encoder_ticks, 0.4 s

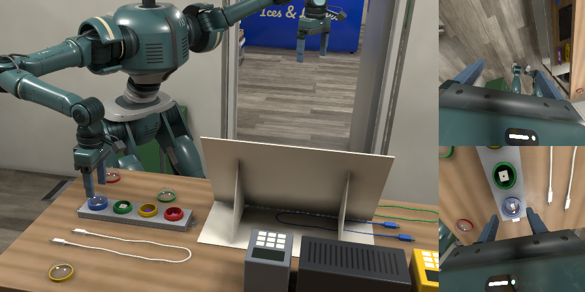R joints 78 83 -87 101 -94 82 -16, 395 -460 859, -1 -1 -100, 56 -83 0, 59. L joints 126 45 -113 81 -66 98 -147, 500 290 1095, 0 0 -100, 0 -100 0, 110. Torso joints 347. Base. Camera 1387 -963 1492, -65 62 -43, 69 73 1
2933,2987,1063,3197,983,2985,1869,59,3486,2561,765,2975,1297,3162,376,110,347,0,0,2048

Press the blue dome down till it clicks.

2897,2976,1046,3183,968,2934,1871,59,3486,2561,765,2975,1297,3162,376,110,347,0,0,2048
